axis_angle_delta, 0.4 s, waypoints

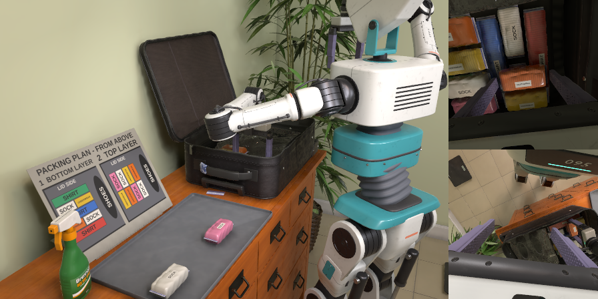R 294 -85 452, 0 0 -100, 0 100 0, 128. L 391 254 95, 0 0 -100, -85 -53 0, 118. Base. Camera -805 1087 687, 81 -48 -35, -51 -86 0

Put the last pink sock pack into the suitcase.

right position: 0.0 0.0 0.0
left position: -1.3 1.7 7.8; rotation: 0.01 0.00 1.00 11.4; gripper: 12.1
base: 0.0 0.0 0.0
